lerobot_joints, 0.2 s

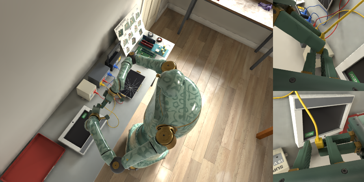R joints 71 30 -75 118 73 -83 116, 465 -2 196, 42 45 -79, 0 87 50, 31. L joints 67 36 -72 91 128 -55 48, 493 9 190, 0 -87 -50, -1 50 -87, 12. Torso joints 368. Base. Camera 350 618 1525, -7 -51 -86, -98 -12 15
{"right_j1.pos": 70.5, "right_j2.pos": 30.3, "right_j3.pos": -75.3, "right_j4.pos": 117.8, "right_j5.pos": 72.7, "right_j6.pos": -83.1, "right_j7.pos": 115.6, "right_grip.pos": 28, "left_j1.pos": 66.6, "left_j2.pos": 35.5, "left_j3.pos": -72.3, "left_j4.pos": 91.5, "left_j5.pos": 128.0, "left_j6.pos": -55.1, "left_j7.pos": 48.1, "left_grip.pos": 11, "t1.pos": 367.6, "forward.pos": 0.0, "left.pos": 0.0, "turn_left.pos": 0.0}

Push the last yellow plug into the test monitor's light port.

{"right_j1.pos": 70.5, "right_j2.pos": 30.3, "right_j3.pos": -75.3, "right_j4.pos": 117.6, "right_j5.pos": 72.8, "right_j6.pos": -83.0, "right_j7.pos": 115.4, "right_grip.pos": 20, "left_j1.pos": 66.6, "left_j2.pos": 35.5, "left_j3.pos": -72.3, "left_j4.pos": 91.4, "left_j5.pos": 128.0, "left_j6.pos": -55.2, "left_j7.pos": 48.1, "left_grip.pos": 0, "t1.pos": 367.6, "forward.pos": -0.1, "left.pos": 0.0, "turn_left.pos": 0.0}
